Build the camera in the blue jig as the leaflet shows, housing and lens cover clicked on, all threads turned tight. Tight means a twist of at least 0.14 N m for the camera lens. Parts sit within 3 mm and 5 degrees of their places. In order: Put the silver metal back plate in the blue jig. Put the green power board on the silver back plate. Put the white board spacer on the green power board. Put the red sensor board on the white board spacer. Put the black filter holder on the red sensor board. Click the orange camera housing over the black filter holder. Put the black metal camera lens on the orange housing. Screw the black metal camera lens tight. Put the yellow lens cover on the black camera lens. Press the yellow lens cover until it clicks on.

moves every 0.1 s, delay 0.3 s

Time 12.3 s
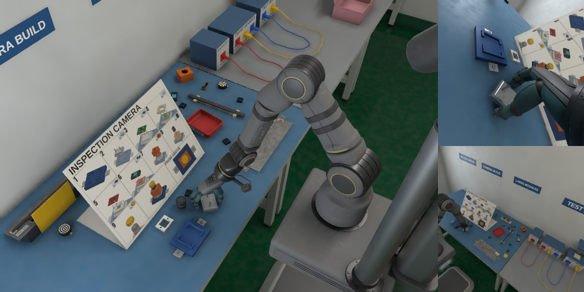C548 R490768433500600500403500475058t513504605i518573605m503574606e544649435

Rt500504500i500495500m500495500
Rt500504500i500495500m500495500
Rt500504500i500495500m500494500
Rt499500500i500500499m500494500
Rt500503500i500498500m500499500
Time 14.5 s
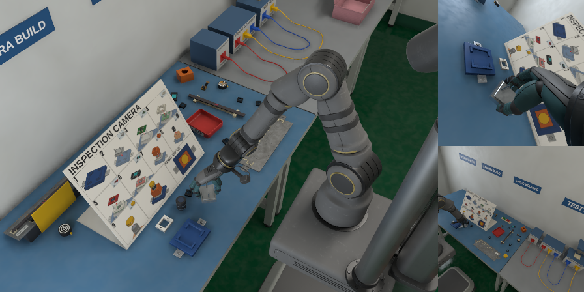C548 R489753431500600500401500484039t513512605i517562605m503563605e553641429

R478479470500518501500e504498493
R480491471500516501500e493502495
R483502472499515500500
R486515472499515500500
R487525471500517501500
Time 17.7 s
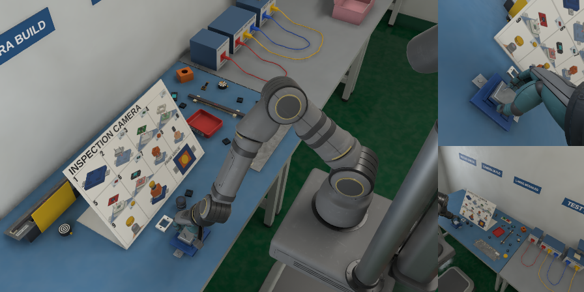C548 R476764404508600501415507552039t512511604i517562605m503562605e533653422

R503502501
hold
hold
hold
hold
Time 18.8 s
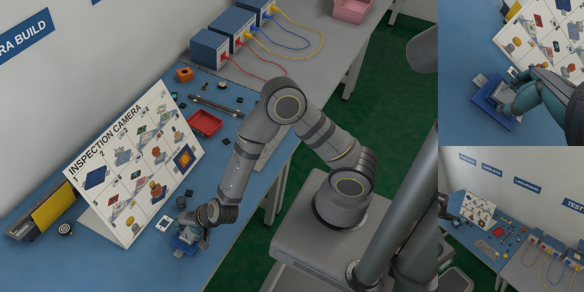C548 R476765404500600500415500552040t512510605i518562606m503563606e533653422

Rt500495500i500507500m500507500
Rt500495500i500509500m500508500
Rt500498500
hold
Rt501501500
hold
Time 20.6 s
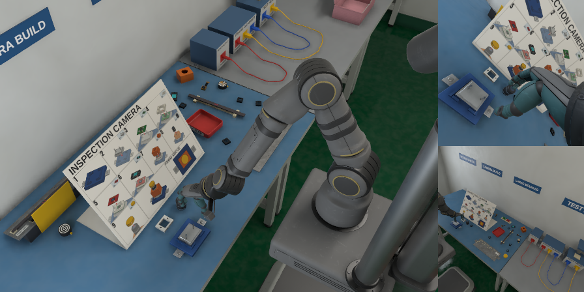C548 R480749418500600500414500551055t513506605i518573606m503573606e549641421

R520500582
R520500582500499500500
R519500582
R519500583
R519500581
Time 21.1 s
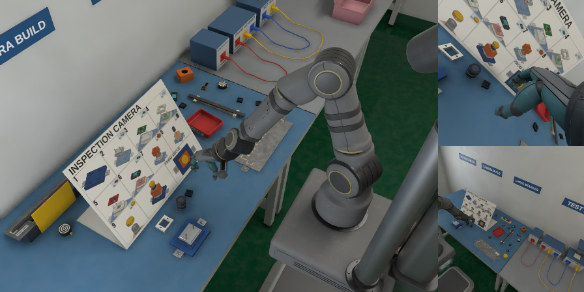C548 R488748449500600500414500550055t513506605i518573606m503573606e557639427

R517500571
R514500557500499500500
R509500537
hold
hold
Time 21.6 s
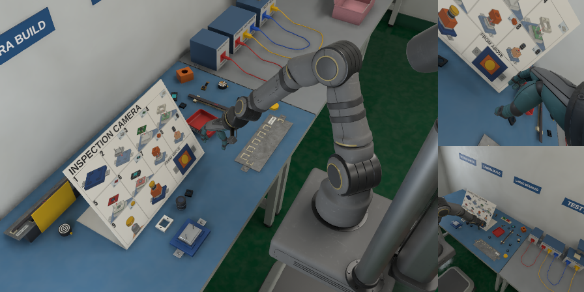C548 R494748479500600500413500550055t513506605i518573606m503573606e563643441

hold
R500499500
hold
B501500500
R500500500 B508496500
B522490500
B537484500
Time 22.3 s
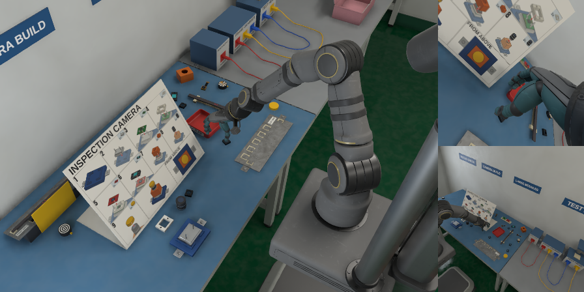C548 R496748486500600500413500549055t513506605i518573606m503573606e566645445

B547480500
B551478500
B549479500
B541482500
B528488500
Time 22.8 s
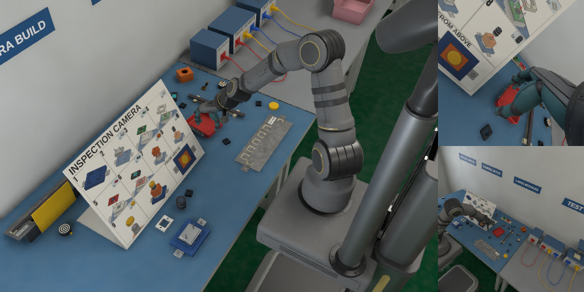C548 R486749499500600500413500549055t513506605i518573606m503573606e557645456

hold
hold
hold
hold
hold
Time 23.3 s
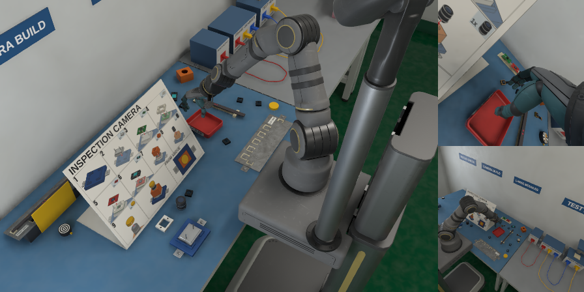C548 R476749513500600499413500549055t513506605i518573606m503573606e546645472

hold
hold
R496500511
R491501523
R483502541
R474502554
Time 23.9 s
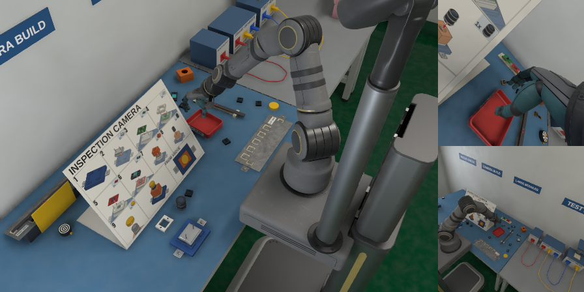C548 R477748512500600500413500549055t513506605i518573606m503573606e546645471

R462503556
R451504552
R440504539
R432504526
R428505515
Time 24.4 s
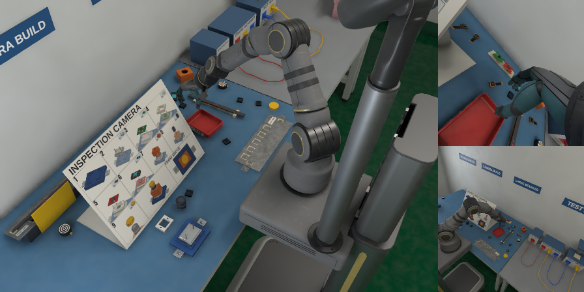C548 R470749526500600499413500549055t513506605i518573606m503573606e539651476

R430507507
R444514502
R461519499
R479518498
hold
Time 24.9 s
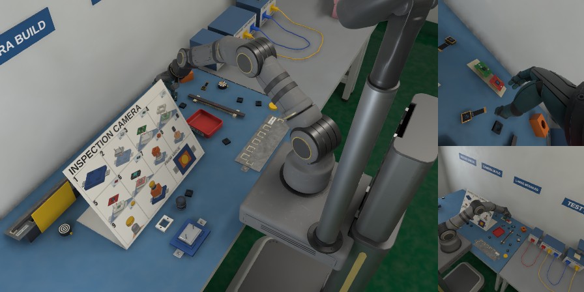C548 R446751537500600499413501549055t513506605i518573606m503573606e520668478

hold
R499501500
hold
hold
hold
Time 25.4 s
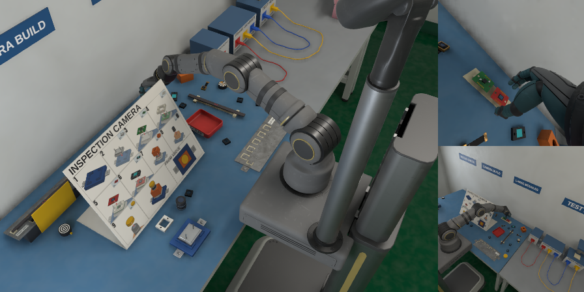C548 R436756536500600500413500549055t513506605i518573606m503573606e514679477

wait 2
Ri500501500m500499499
Rt500496500i499505500m500490497
Rt500490500i497510500m501474484
Rt500486499i496513498m501469469
Rt500488499i496510498m502476466
Rm501489476
Rt500497499
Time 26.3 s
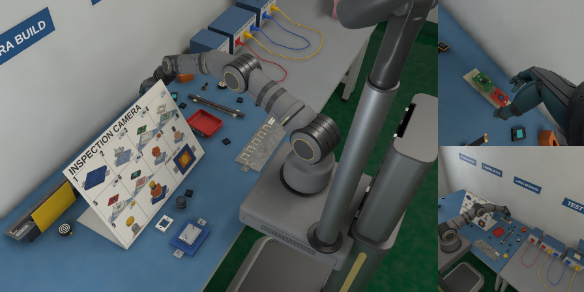C548 R436757536500600500413500549056t513499605i516581606m504554596e514679477

Rm500499494
Rm500500496
R498501499t500508500i500495501
R495503496498500501500t500512497i500490499
R490506492495501503500t500516490i500489495
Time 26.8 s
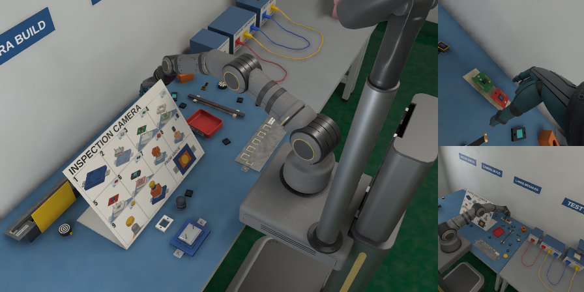C548 R436756536500600500413500549060t513490603i513589604m505536564e514679477

R486508487492501505500t500513488i500488488
R482511484490501506500t500508491i500490489
R480513482489501506500t500502500i501497499m500500499
R482515483490501505500t500499499i500501498m501500500
R487517487493500504500t500501499i500501499m501500500
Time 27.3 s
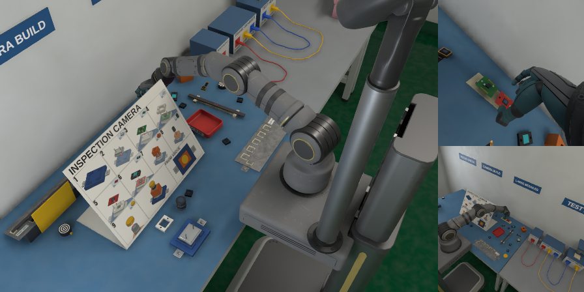C548 R433758534497600495413500550034t513508594i513572597m505537563e513681477

R492518492t500505498i500494497m500500499
R496519496t500500499i500499498m499500500
R498517498499500501500t500500499i500499500
R499514498t500504499i501496499m500500499
R500511499t500499500i500501499m500500501
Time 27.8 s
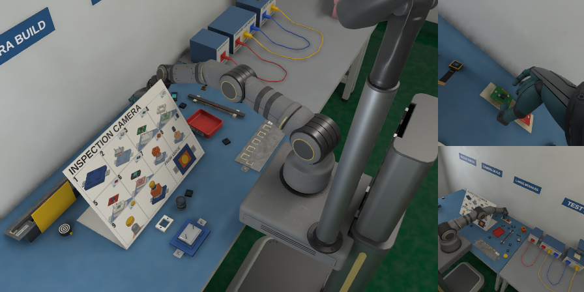C548 R427764528491598485413500550028t513511592i513568593m506537562e512689478

Rt500499499i500501498
Rm500500501
hold
hold
hold
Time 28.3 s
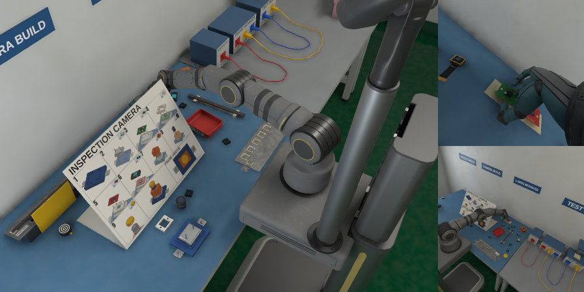C548 R427769527491598484413500550029t513511591i513568591m505537563e511693479

hold
hold
R501499499
hold
hold
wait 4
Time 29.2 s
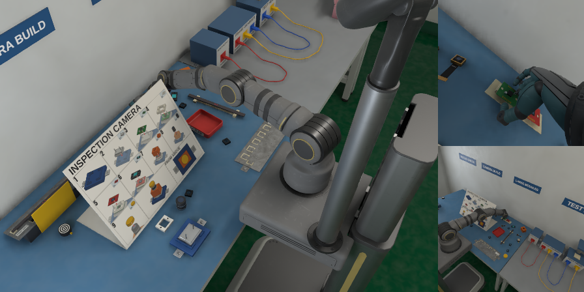C548 R427769527491598484413500550029t513511591i513568591m505537563e511693479

hold
Rt500505500i500495501
hold
Ri500495500
Rt501503500i501495500
Ri501495500
Ri500495500
Rt500502500i500495500
Rt499500500i500499500
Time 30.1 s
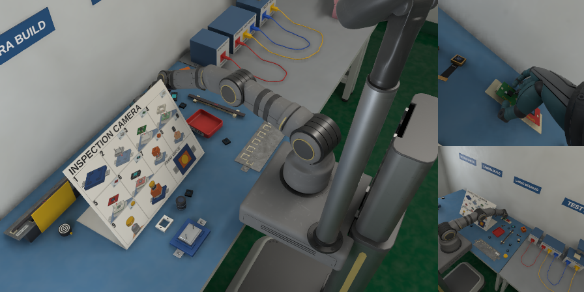C548 R427769527491598484413500550021t513516591i514562591m505537563e511693479

Ri500498499m500500499
Rt500503499i501497498m500500497
hold
Rt501504499i501495499m500500497
Rm500500497
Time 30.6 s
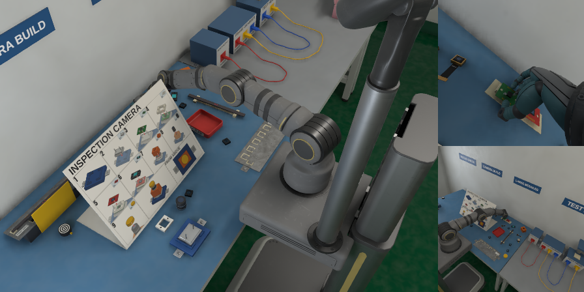C548 R427769527491598484413500550019t513516591i514558592m505537562e511693479

hold
Rm500500497
hold
hold
R500491500t499503498m500501498
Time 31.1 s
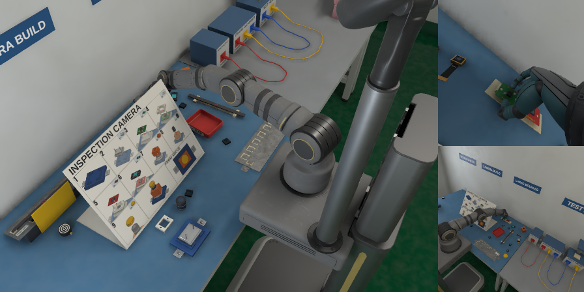C548 R427769527491598484413500550018t514517591i514559592m505537558e511693479

R501482500500499500500
R508469499500494500500
R517461498500487500500
R529461496500479500500
R540465494500474500500
R550470492500469500500
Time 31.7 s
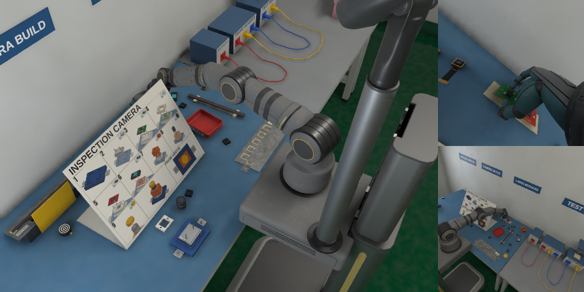C548 R427765527491598484413500549018t514518591i514559592m505538554e512689479

R558474490500466500500
R566475488499463500500
R571476485499460501500
R575477479499458501500
R575478473499456501500e537473501
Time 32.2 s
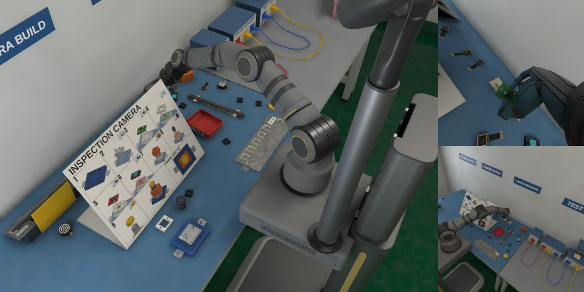C548 R442753525497598483402500519018t514518591i514559592m505538554e524675485

R573480464499455500500e532471495
R568482455498455499500
R558487443498455499500
R546492433498456499500
R530498424498456499500
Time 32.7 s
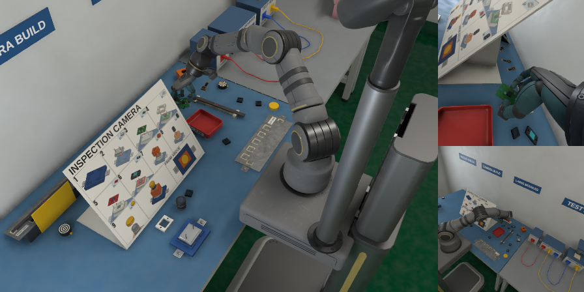C548 R469744517505599483406499466018t514518591i514559592m505538554e540664487

R517503418498456499500
R505507416499455499500
R497509415499455500500
R492510415499455500500
R490511415499456500500
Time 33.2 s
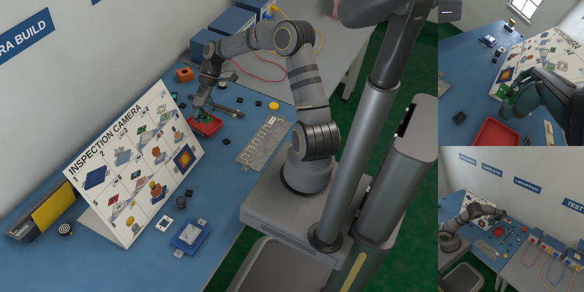C548 R486741493514598488439499421018t514518591i514559592m505538554e545654481

R490511415499456499500
R490511415499456499500
R490511415499456499500
R490511415499456500500
R490510415499457500500
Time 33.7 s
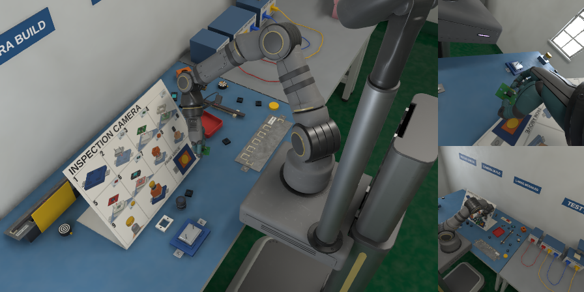C548 R484745461519598497494498400018t514518591i514559592m505538554e535653476

R490510415499457500500
R491512415499457500500
R492515419500458500500
R493520433500463500500
R496522450500470500500
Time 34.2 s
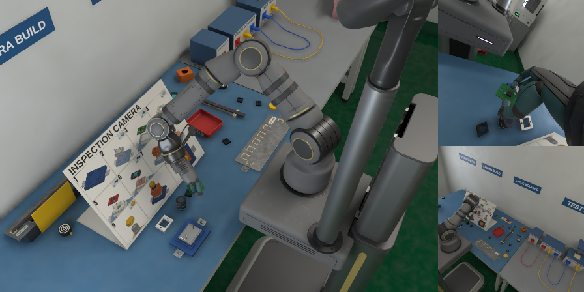C548 R481749429518598507549497413018t514518591i514559592m505538554e517659466

R498518470500481500500
hold
hold
hold
hold
